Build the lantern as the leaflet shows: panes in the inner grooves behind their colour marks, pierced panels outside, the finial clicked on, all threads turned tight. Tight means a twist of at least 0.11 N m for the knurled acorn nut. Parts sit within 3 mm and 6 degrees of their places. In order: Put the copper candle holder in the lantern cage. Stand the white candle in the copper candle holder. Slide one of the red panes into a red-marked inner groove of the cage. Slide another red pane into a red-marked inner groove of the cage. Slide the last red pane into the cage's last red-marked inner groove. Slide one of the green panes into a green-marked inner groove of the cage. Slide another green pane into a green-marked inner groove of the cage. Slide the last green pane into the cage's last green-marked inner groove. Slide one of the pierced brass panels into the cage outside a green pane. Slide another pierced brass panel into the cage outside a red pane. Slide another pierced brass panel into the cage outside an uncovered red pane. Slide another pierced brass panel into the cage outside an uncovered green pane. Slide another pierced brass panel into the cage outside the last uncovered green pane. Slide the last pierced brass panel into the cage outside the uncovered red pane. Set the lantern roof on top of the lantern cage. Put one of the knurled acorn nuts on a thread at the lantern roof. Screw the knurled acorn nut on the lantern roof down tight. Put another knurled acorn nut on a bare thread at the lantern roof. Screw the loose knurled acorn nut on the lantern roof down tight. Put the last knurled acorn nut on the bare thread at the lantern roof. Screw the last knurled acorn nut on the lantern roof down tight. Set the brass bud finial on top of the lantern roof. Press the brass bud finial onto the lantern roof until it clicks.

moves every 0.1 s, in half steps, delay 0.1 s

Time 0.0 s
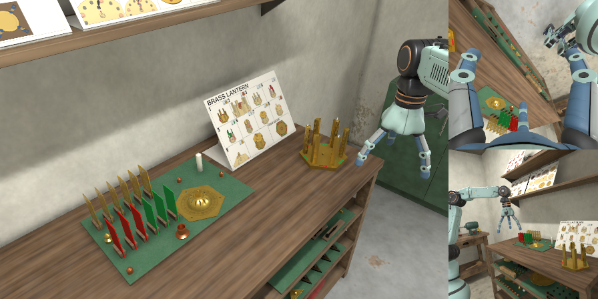C535 R594618406499600500461500408142t500418647i571541647m429541647e593557319

hold
R500496500
R500486500e502486499
R500474500e504472500
R500464500e504462500
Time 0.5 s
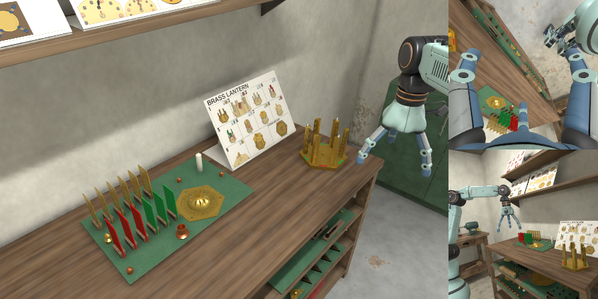C535 R594616406499600500461500408142t500418647i571541647m429541647e593556318

R500456500e504460500
R500448500e504460500
R498452501e503460501
R498458501e503460501
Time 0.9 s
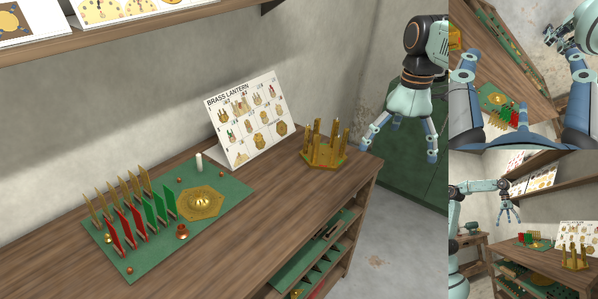C535 R594606406499600500461500408142t500418647i571541647m429541647e594548318

R500460500e502460499
R500458500e502460499
R500458500e502458499
R498458501e502456499
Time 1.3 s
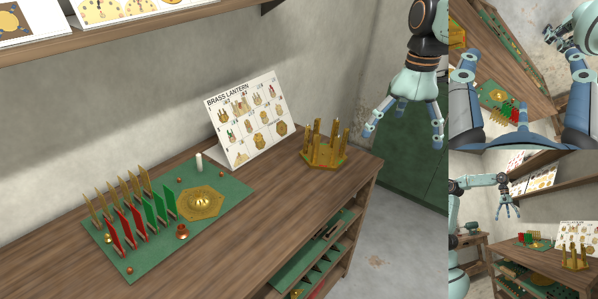C535 R594596406499600500461500408142t500418647i571541647m429541647e594539319

R498460501501500502500e502454499
R498458501e502454499
R500458500e502454499
R500462500e503454501
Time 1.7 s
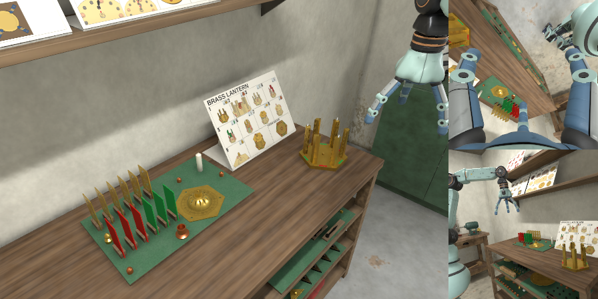C535 R594587406498600500461500408142t500418647i571541647m429541647e595529318

R500464500e503452501
R500466500e503452501
R500476500e503454501
R502488499499500498500e503470501
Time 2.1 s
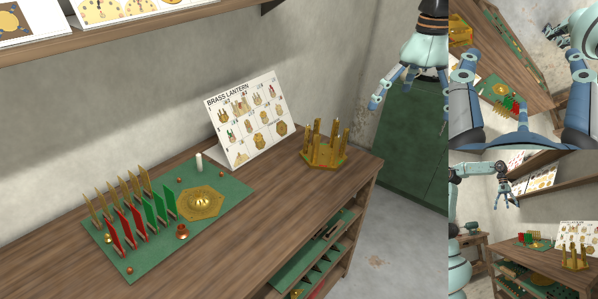C535 R594579406498600500461500408142t500418647i571541647m429541647e595519318

R500498500
hold
R505498498
hold
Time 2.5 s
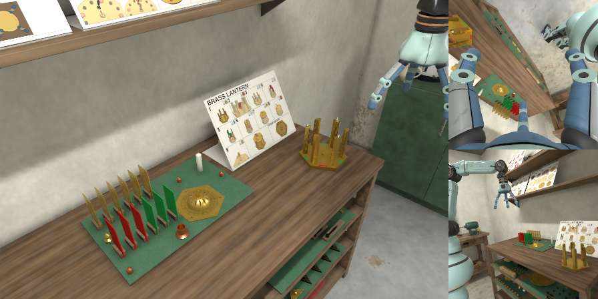C535 R594579406499600500461500408142t500418647i571541647m429541647e595515319

hold
B502498497
B509493488
B518487476
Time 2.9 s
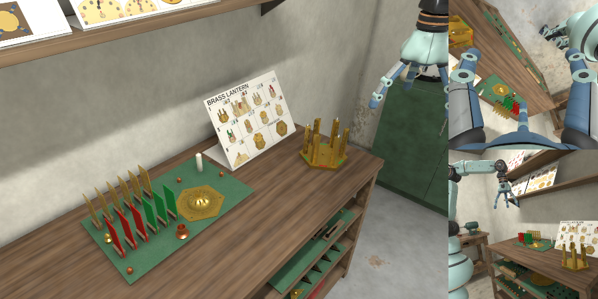C535 R595579406499600500461500408142t500418647i571541647m429541647e595515319

B526479464
B533473454
B539468446
B542466442
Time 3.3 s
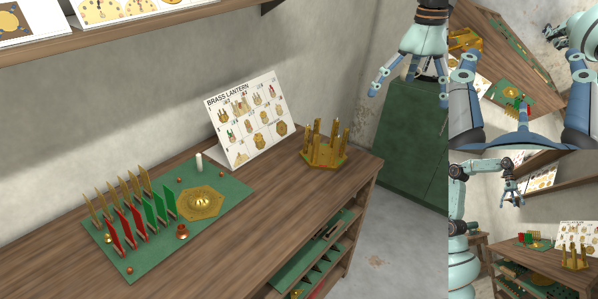C535 R600579420499600500450500413142t500418647i571541647m429541647e591515331

B543464440
B541465441
B538468445
B534472451
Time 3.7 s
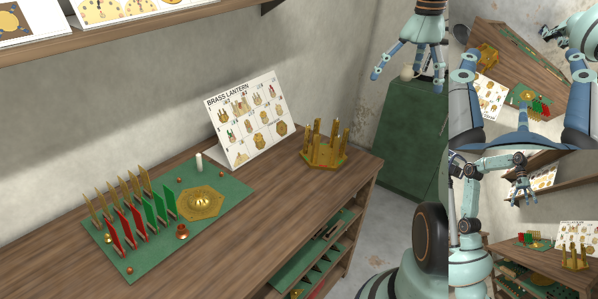C535 R611579441499600500435500424142t500418647i571541647m429541647e587515354

B528477460
B520484472
B511491485
hold
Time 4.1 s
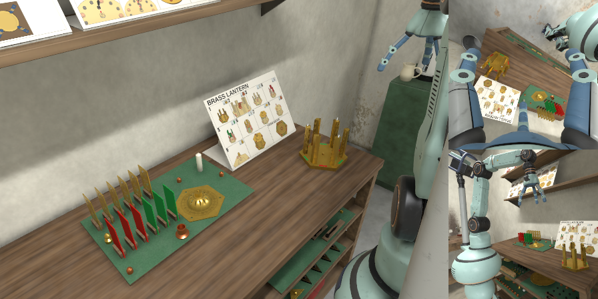C535 R620579452499600500427499431142t500418647i571541647m429541647e586515370

hold
hold
hold
hold
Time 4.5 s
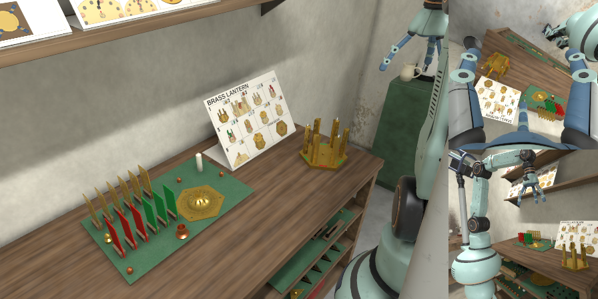C535 R621579451499600501427500431142t500418647i571541647m429541647e587515371

hold
hold
R492506492500504500500t500504500i496498500m504498500
R482516488500508500500t500512500i490494500m510494500
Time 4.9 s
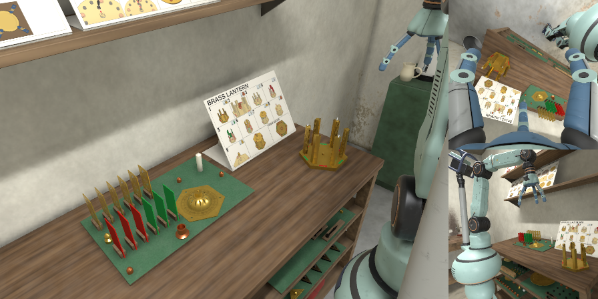C535 R621579451499600500427500432142t500418647i571541647m429541647e586515371

R464532477500512500500i490494500m510494500
R448546466500520500500t500509499i491495499m509495499
R438554458500524500500t500506500i491495500m509495500
R432560454500526500500t500506500i490495500m510495500
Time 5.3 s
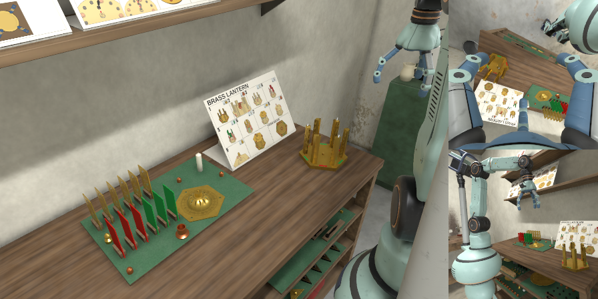C535 R612587445499600500419500441119t500432647i558533647m442533647e583514365

R429562453500528500500t500506500i490494500m510494500
R425562454500530500500t500507500i490494500m510494500
R423560460501528502500t500507500i490494500m510494500
R420560463501528502500t500508500i490494500m510494500
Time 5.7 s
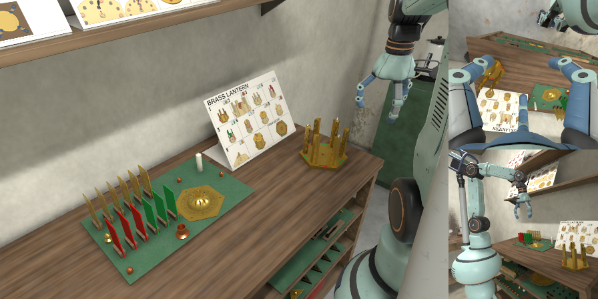C535 R595601435500600500408501460095t500440647i546527647m454527647e579512354

R418558468501528502500t500508500i490494500m510494500
R414556472499530503500t500509500i490494500m510494500
R411552480499528503500t500509500i489494500m511494500
R407552486501528502500t500511500i490494500m510494500
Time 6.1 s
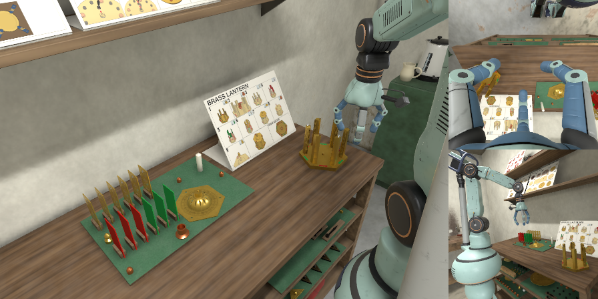C535 R574615428500600500401500483066t500452647i532519647m468519647e580512350

R406550491501528502500t500512500i495497500m505497500
R405548492499528503500t500512500i496498500m504498500
R405546492499528503500i499499500m501499500
R405548492501528502500t500505498i490495497m510495497
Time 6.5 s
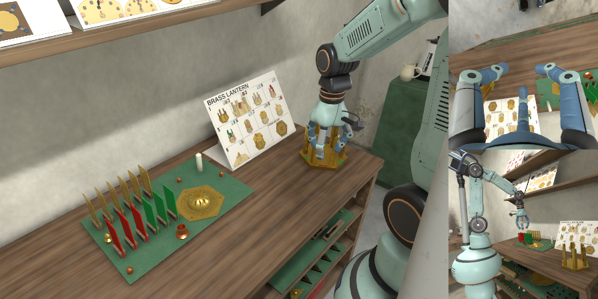C535 R554626425501600500400501505047t500466647i526515647m474515647e578513358

R403548493502528504500t500505500i499500500m501500500
R403548493500528504500t500507498i492496497m508495497
R404548494499530503500t500502501i504502501m496502501
R405548494499528503500
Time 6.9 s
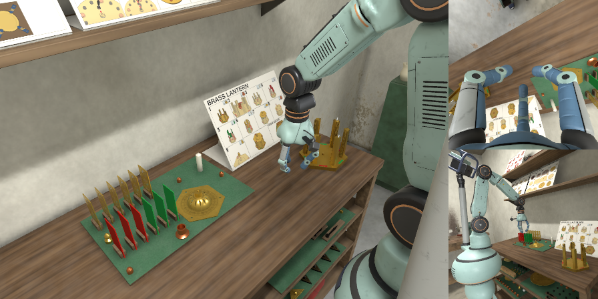C535 R535636423501600500403501524034t500472645i521512645m479512645e572515367

R403548493501528502500
R404548494501528502500
R404550494499528503500
R404550494500528504500
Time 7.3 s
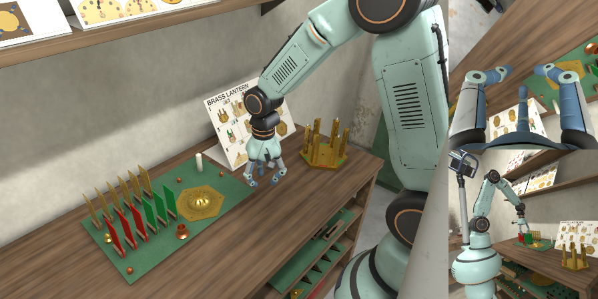C535 R514646421501600500410501544042t500471647i525515646m475515646e558520377

R403548493502528504500
R403548493501528502500
R403550493499528503500
R402550495499530503500
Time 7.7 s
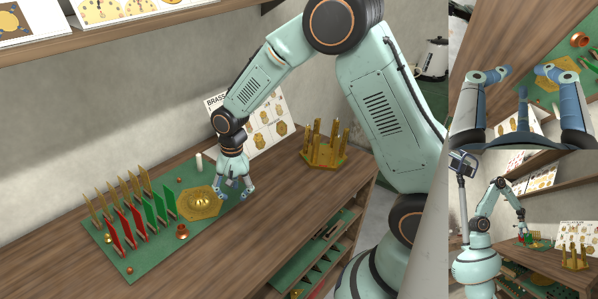C535 R493657419501600500422501562042t500471647i525515646m475515646e543529383

R402550495501530502500
R404550494501528502500
R403550493501528502500
R404548494501528502500
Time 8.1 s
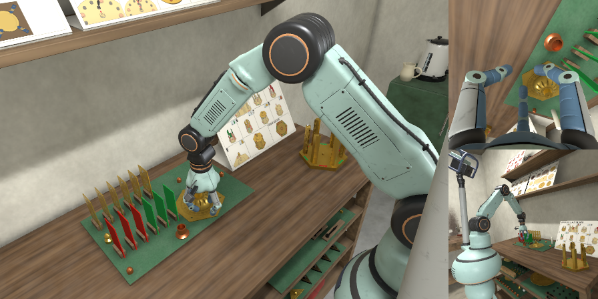C535 R472668417501600500437501578043t500471647i525515646m475515646e527542386

R415544496501524502500
R429538497501520502500
R453530497501514502500
R476522500
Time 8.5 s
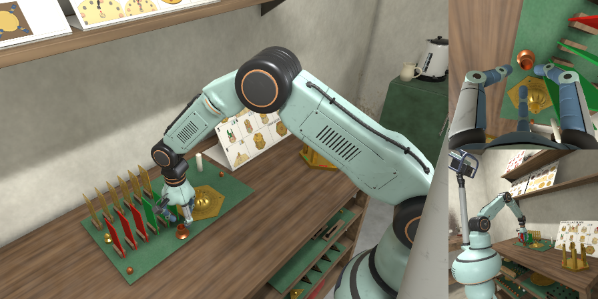C535 R455677415501600500452501588043t500471647i525515646m475515646e515556387

R490512502499502503500
hold
R501500502501500502500
hold
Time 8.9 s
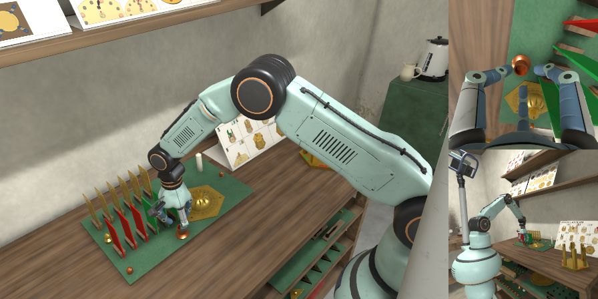C535 R453679415500600500453501589043t500471647i525515646m475515646e513560387

hold
R501502497
R501504493
R500504491
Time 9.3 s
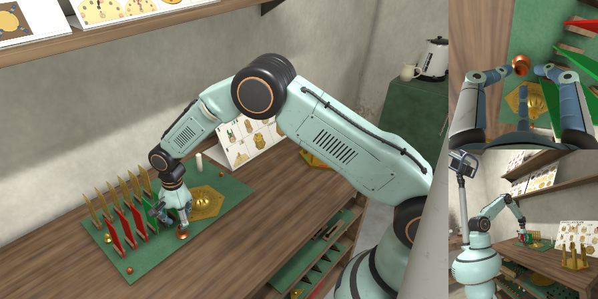C535 R453679415500600500453500588043t500471647i525515646m475515646e513559387

R501502493
hold
hold
hold
R500510500
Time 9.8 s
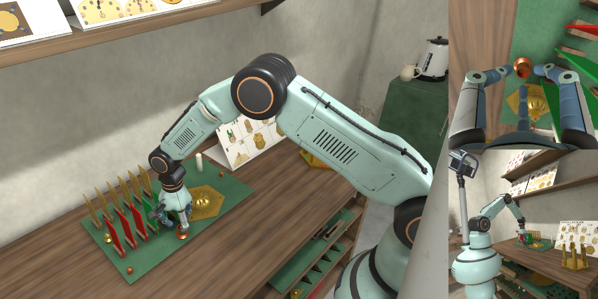C535 R453680414500600500453500588043t500471647i525515646m475515646e513559386

R500520500t500505500i496498500m504498500
R501524502
R501522502t500505500i496498500m504498500
Rt500505500i496497500m504497500
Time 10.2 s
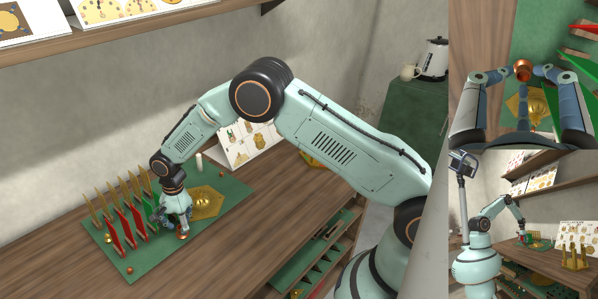C535 R453683414500600500453500588036t500474647i523513647m477513647e512561387

R500504500t500505500i496497500m504497500
Rt500505500i496497500m504497500
Rt500505500i496498500m504498500
Rt500500499i496498500m500501500
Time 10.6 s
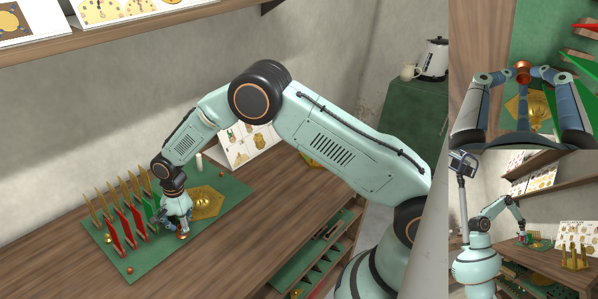C535 R454685414500600500453500588026t500480647i519510647m481511647e511562387

Rt500504498i496498498m504498498
Rt500510495i489494494m512493494
R500498500t500513495i486492492m516490492
R500486500
R500474500
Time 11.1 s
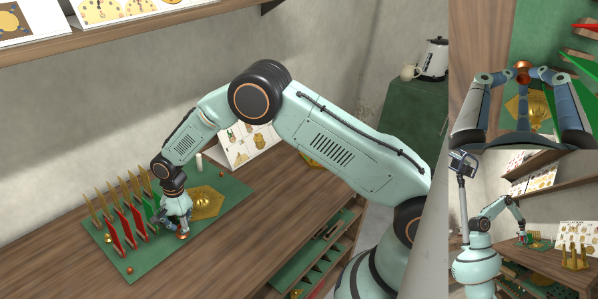C535 R454685414500600500453500588023t500481646i516509646m482510646e511562387

R500468500
R500470500
R500480500t500513494i485491492m517490491
Rt500515493i483490490m519489490
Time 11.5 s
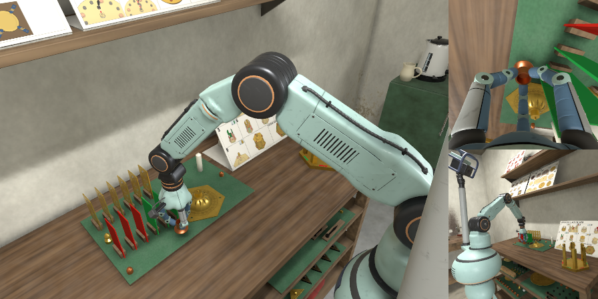C535 R454678414500600500453500588022t500481646i516509646m482510646e513559386

Rt500516492i481489489m520487488
hold
hold
R510494502502502499500
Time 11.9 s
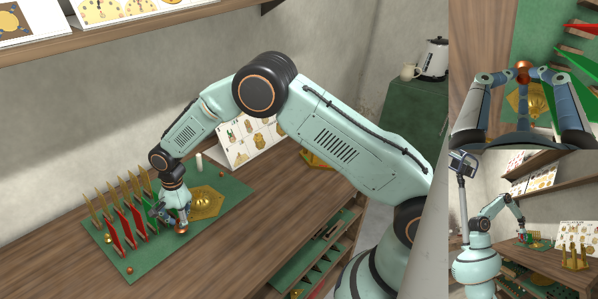C535 R453678414500600500453500588022t500482646i516509646m483510646e513558386

R525488507500504500500
R550478513500506500500
R571470517500510500500
R588464520500512500500
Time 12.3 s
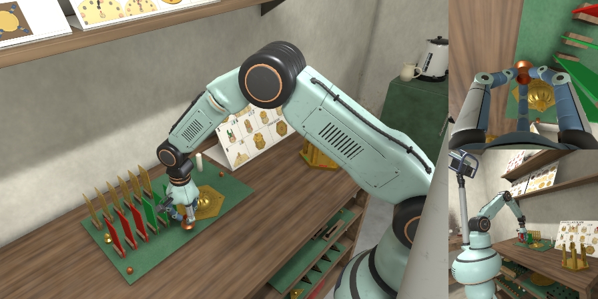C535 R463674417500600500458499591022t500482646i516509646m482510646e519551387

R596462523499512498500
R596462530499512498500
R594464535499514498500
R593466542499514498500
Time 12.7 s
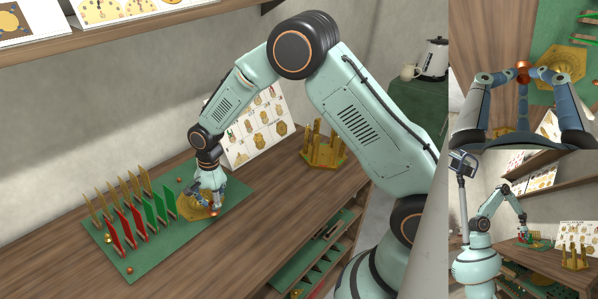C535 R482667422499600500465500594022t500482646i516509646m482510646e529541388

R593468547499514498500
R588474555499514498500
R586478561499512498500
R583480564499512498500
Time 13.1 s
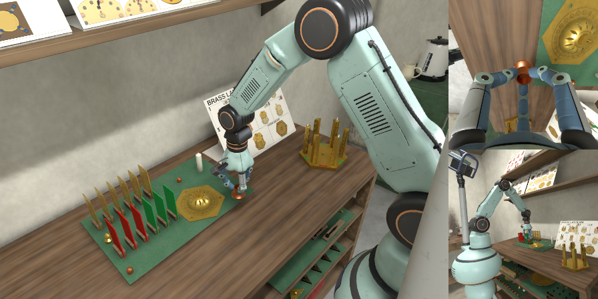C535 R501661433500600500476500597022t500482646i516509646m482510646e542534391

R579482570501514497500
R577484571501514497500
R577484571500512500500
R580484572500512500500
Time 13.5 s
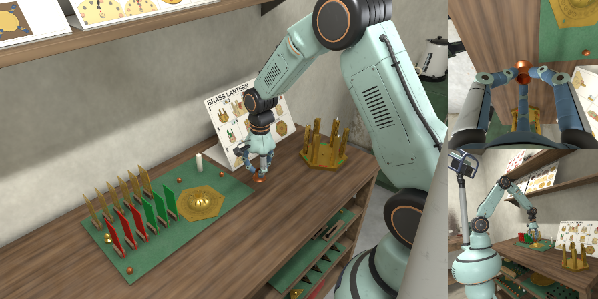C535 R519657448500600499485501599022t500482646i516509646m482510646e551532396

R580484572501514497500
R579484570501514497500
R577484571499512498500
R578482573500512500500
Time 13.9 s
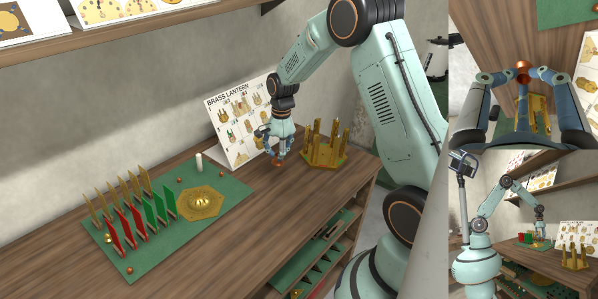C535 R537653464500600499495501600022t500482646i516509646m482510646e559533402

R578484573502514499500
R579484570501514497500
R579484570501512497500
R577484571502512499500
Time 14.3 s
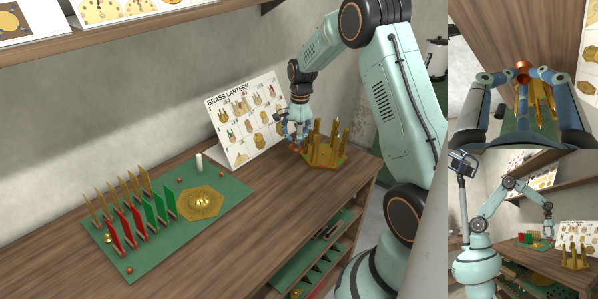C535 R554650480500600498505502600022t500482646i516509646m482510646e567537409

R577484571500514500500
R579484570500514500500
R580484572501514497500
R577484571501512497500
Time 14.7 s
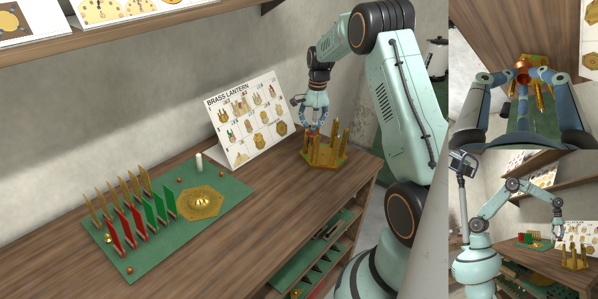C535 R571646496500600498515502599022t500482646i516509646m482510646e575543418

R574484568500512500500
R562490556500510500500
R547500543502508499500m519486488
R528510525
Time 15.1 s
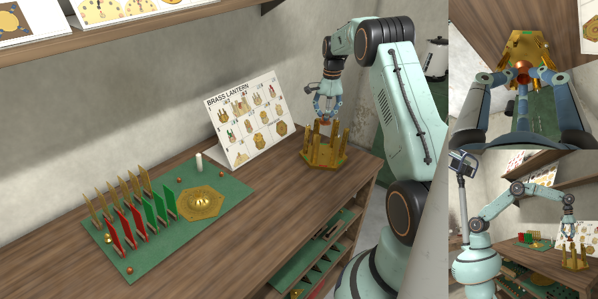C535 R586644509500600498523502597022t500482646i516509646m482510646e583554426

R512518512502502499500
R504512505
hold
hold
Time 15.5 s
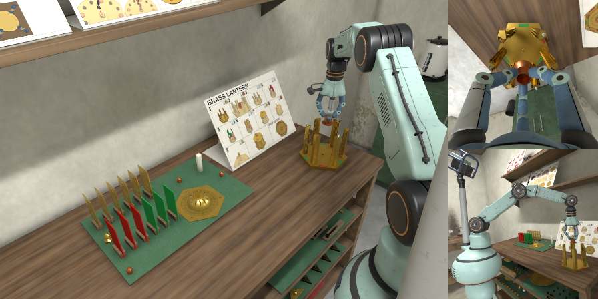C535 R589647512500600498525502597022t500482646i516509646m482510646e585558429

hold
R497510499
R499524498
R500542500
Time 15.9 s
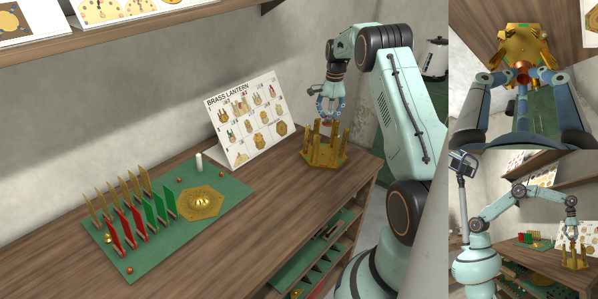C535 R589648512500600499525501597022t500482646i516509646m482510646e585558429

R500556500
R499562498
R499560498
R499560498
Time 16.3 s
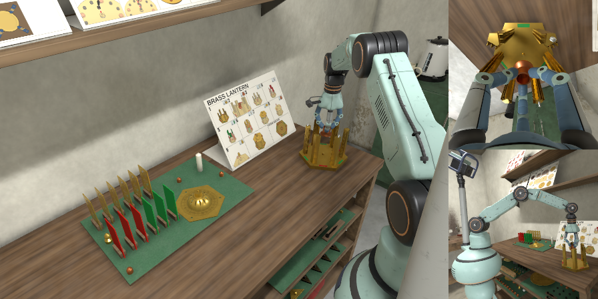C535 R589660511500600498525501597022t500482646i516509646m482510646e585563432

R499560498
R500562500
R500558500
R501546497
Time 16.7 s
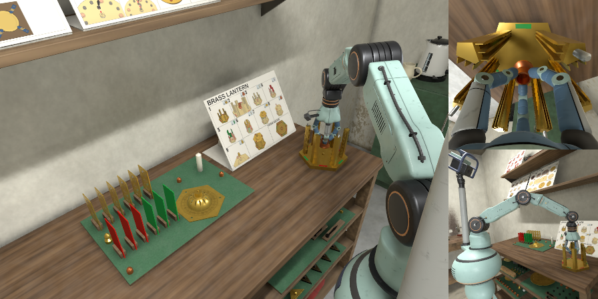C535 R589674511500600498525502597022t500482646i516509646m482510646e585569435

R501530497
R500514500
hold
hold
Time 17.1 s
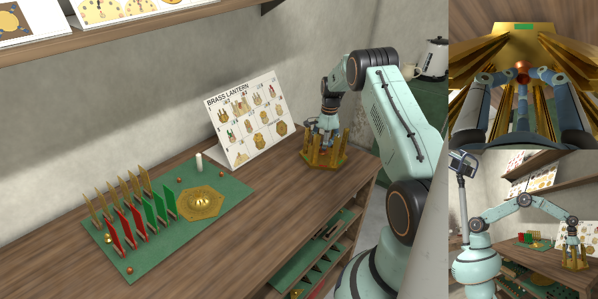C535 R589680511500600499525501597022t500482646i516509646m482510646e585573437

hold
R502500499
R502504499
R502506499
R503506501
R501506502
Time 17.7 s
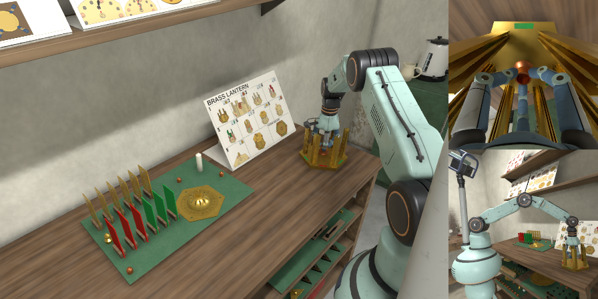C535 R589681511500600499525501597022t500482646i516509646m482510646e585574437

R500506500i482488488m520488488
R500504500
R500504500
R500504500
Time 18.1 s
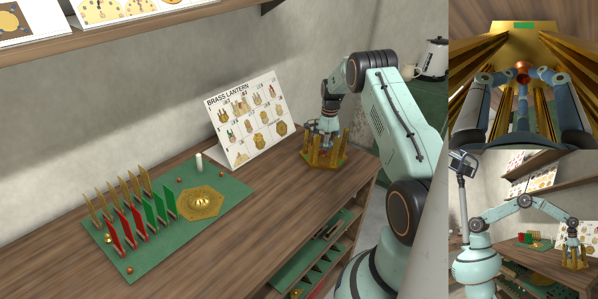C535 R589682511500600499525501597022t500482646i516509646m482510646e585575437

R500504500
R500504500
R500506500
hold
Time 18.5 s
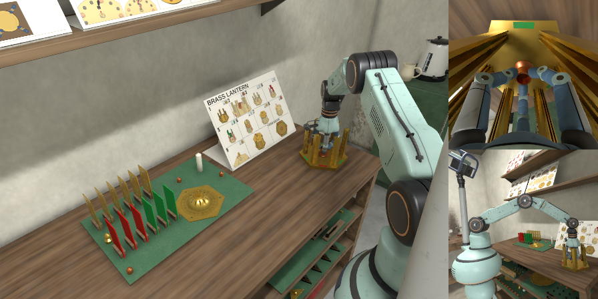C535 R589684511500600499525501597022t500482646i516509646m482510646e585576438

hold
R500504500t500512494i486491492m515490492
Rt500504498i495497498m505496498
Rt500499500i501501500m499501500
Rt500497500i502502500m497502500
Rt500495500i504502500m496502500
Rt500493500i505503500m495503500
